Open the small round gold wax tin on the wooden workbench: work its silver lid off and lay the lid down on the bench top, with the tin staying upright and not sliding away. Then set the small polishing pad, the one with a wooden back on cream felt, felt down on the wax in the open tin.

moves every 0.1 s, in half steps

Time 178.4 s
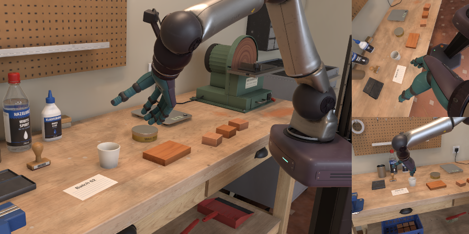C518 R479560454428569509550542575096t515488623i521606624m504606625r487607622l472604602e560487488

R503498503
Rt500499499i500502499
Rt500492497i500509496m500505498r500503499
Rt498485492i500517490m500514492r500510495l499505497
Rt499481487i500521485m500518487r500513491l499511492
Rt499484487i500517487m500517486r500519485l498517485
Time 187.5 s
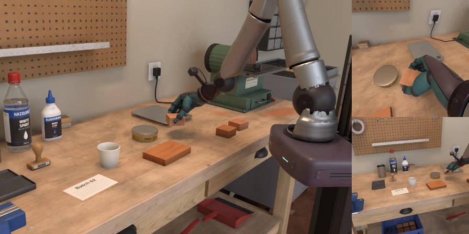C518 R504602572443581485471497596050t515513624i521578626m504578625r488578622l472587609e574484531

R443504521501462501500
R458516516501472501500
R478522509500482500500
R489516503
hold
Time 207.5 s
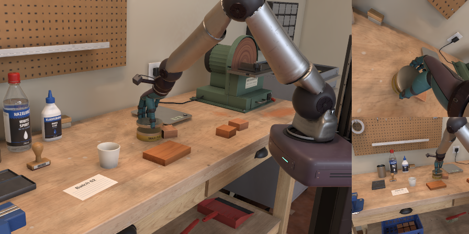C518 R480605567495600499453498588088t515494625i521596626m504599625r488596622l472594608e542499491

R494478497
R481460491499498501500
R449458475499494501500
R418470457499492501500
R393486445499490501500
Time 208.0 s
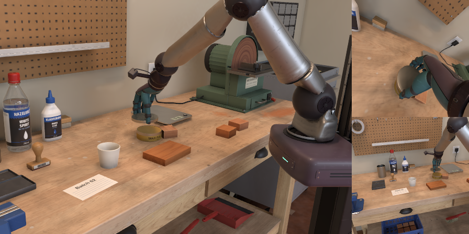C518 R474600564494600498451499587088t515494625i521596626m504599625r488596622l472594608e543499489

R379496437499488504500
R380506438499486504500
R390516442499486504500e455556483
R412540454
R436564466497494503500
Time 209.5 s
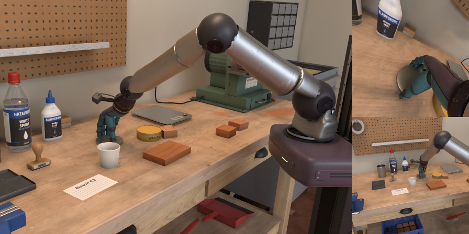C518 R447618551492600496444499583088t515494625i521596626m504599625r488596622l472594608e528519485

Rt500506501i500497500m500498500r500499500
Rt499500500i500499500m500499500r499500500
Rt499498499i500502500m500502500r500502500l500502499
Rt499496499i500503500m500505500r500505500l500504498
Rt500492497i500512497m500512498r501513498l499512494
Rt501490495i500514495m500515495r500514497l499516491
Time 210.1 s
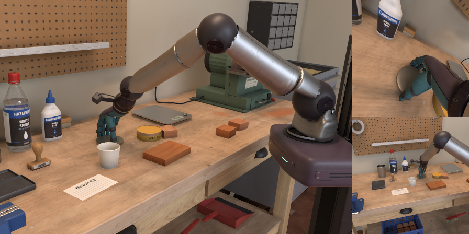C518 R447618550492600496444499583096t514489623i521601625m504605625r488603621l473597606e528519485

Rt501493496m500509496r500510497l499512493
Rm500502499l500506496
Rl500503498
hold
hold
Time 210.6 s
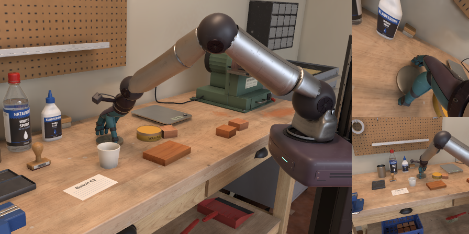C518 R447618551492600496444499583096t515482619i521612621m504613622r487613618l472610598e528519485

hold
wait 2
R507470504t500510505i500490505m500487503r500488503l500487508
R514440508i500489505
R538418518497502506500t500510504i500488504m500489502
R562416530493502513500t500509502i500492501m500494501r500493501
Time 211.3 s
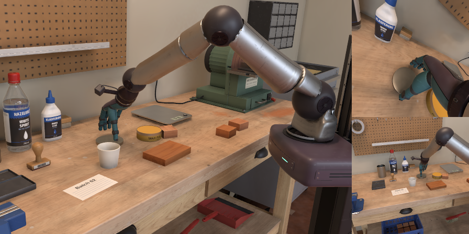C518 R450610552491599496444498583092t515492624i521599626m504599625r488601621l472598606e531514486

R594434546488504522500t500508502i499498501m500496500
R614452556484506526500t500497499i500501500r500497500
R620468559484508529500t500502500i500498500m500499500
R615474555486508527500t500521501i500488501m500495500
R607476549487506526500t500502500i500503498m500500501
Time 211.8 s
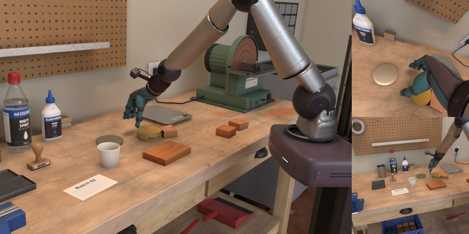C518 R470602562474596487448497585069t515507626i521588628m504594625r488597621l472597606e547494505

R600478545487506523500i500508497m500501500
R595476544487504523500i500511497e620458635
R594476543488504522500t500496499
R594476543488504525500
R595478544488506525500e621488596
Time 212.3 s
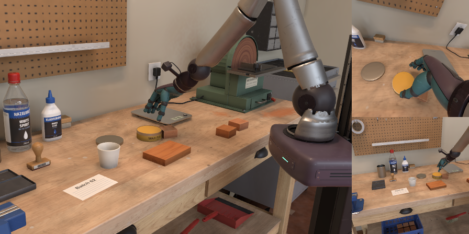C518 R487598570459589481451496587083t515497624i521595627m504596625r488597621l472597606e570485530

R597480546485506525500t500514501i500502500m500496500e624496584
R595480544485506525500t500500499i500506498m500501500e625502574
R582482538488504522500t500497499i500504498m500501500
R556486525i500500499
Rt500497500i500497499
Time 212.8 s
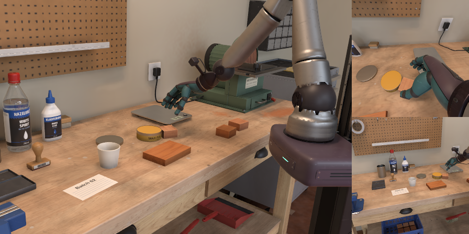C518 R502595577447581476455496589084t515498624i521598626m504596625r488597621l472597606e591485544

hold
R504500501
hold
hold
hold
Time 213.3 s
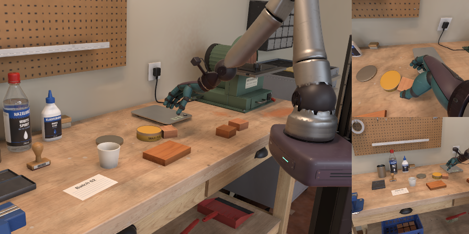C518 R503595577446581476455496589083t515497624i521596625m504596625r488597621l472597606e593485545

R491532495
R483564489
R475592485
R475602485
R483592489
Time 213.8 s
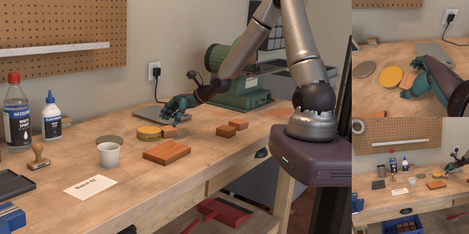C518 R499608576446581476455497589083t515497624i521596625m504596625r488597621l472597606e584491551

R490576491
R494548495
R498526496
hold
hold
